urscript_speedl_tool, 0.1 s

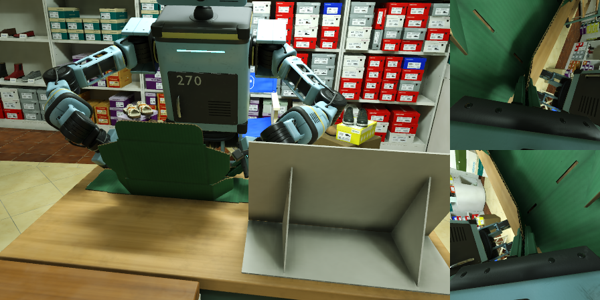R -269 466 1023, 64 69 33, -37 66 -66, 3. L 30 465 986, -54 69 47, -21 -66 73, 3. Base. Camera 494, 1 37 93, 100 -2 0

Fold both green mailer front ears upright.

speedl(in_tool([-0.016, -0.001, 0.008, -0.65, -0.54, -1.13]), a=5) # right
rq_move(246) # right
speedl(in_tool([-0.017, -0.002, 0.007, 0.70, -0.54, 1.11]), a=5) # left
rq_move(246) # left
set_base([0.000, 0.000, 0.00])
